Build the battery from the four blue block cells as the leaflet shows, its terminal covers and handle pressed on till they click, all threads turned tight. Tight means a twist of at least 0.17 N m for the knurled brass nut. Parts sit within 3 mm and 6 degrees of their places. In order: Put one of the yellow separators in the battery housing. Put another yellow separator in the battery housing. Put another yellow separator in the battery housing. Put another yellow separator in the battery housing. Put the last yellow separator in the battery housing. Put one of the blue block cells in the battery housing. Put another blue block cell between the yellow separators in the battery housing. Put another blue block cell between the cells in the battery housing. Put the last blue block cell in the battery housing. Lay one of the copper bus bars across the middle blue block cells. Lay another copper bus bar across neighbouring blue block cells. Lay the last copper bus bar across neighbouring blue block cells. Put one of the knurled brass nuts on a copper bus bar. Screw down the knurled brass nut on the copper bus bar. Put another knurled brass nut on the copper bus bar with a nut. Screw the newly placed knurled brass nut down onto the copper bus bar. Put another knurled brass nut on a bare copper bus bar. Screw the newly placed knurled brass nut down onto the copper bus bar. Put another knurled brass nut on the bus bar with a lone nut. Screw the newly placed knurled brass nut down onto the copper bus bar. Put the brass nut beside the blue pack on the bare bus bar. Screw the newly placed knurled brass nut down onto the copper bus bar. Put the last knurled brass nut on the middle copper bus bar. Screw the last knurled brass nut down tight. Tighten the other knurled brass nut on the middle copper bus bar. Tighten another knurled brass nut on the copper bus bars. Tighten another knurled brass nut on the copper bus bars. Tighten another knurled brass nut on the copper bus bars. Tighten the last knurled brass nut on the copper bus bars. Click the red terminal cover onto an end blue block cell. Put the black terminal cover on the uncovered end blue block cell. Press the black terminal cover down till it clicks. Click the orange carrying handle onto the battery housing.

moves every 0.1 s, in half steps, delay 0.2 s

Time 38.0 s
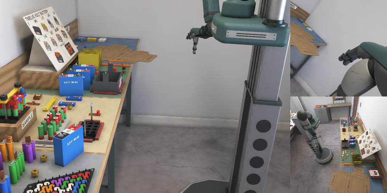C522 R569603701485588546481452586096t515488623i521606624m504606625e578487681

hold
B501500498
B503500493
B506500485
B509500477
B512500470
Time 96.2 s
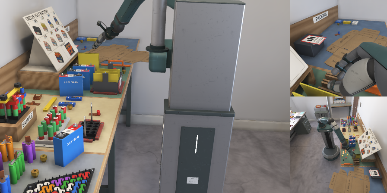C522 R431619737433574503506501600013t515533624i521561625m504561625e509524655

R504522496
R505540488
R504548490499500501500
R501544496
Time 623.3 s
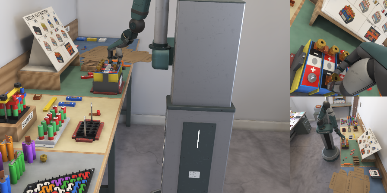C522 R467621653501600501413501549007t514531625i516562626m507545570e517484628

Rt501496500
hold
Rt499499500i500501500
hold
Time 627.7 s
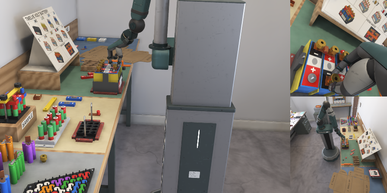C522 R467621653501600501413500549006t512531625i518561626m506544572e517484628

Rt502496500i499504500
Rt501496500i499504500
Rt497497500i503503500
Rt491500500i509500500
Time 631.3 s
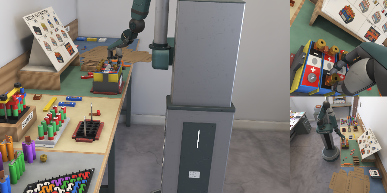C522 R467621653501600501413500549003t506534624i524559626m506544572e517484628

Ri496489496
Rt508512496
Rt503499500i498501500
Rt502496500i499504500
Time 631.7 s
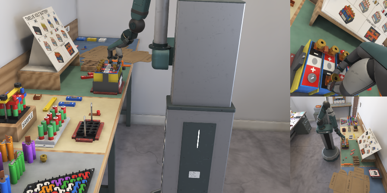C522 R467621653501600501413500549007t514531625i517561626m506544572e517484628

Rt500496500i500504500
Rt495497500i504502500
Rt489501500i510499500
Rt486505500i513495500
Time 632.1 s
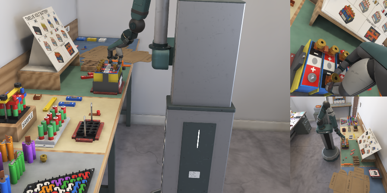C522 R467621653501600501413501549012t516527625i515565626m506544572e517484628

Rt488507500i511494500
Rt496508499i504493499
Rt504510499i497490498
Rt510512498i494488497
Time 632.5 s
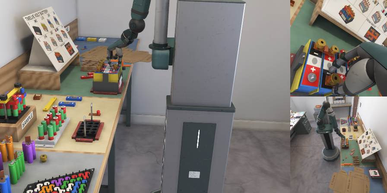C522 R467621653501600501413501549006t501532625i530560626m506544572e517484628

Rt511507500i495491498
Rt510507499i495492497
Rt510507499i495492497
Rt510508498i494492496
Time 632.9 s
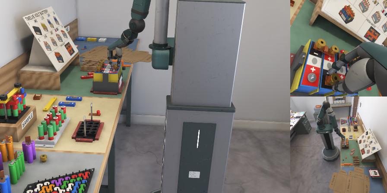C522 R467621653501600501413500549000t504535625i527557626m506544572e517484628

Rt511508497i494492496
Rt512509497
Ri495490496
Rt511511496i496489496
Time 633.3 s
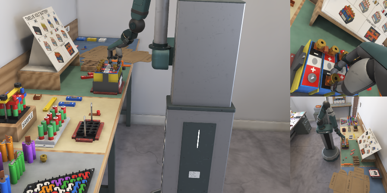C522 R467621653501600501413500549004t508533625i522560626m506544572e517484628

Rt509512496
Rt505500500i498500500
Rt502497500i498503500
Rt502496500i499504500
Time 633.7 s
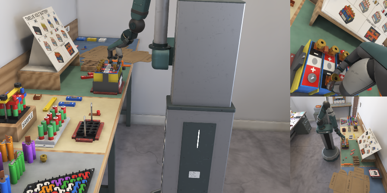C522 R467621653501600501413500549007t515531625i516562626m506544572e517484628

Rt498497500i502503500
Rt492499500i508501500
Rt486503500i512497500
Rt486506500i512494500
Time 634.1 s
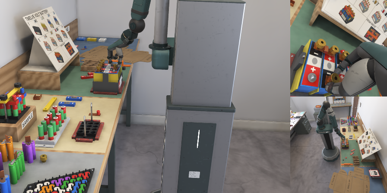C522 R467621653501600501413501549012t517527625i516565626m506544572e517484628

Rt492508499i507493499
Rt501510499i500491498
Rt508512498i495488497
Rt510511498i494488497
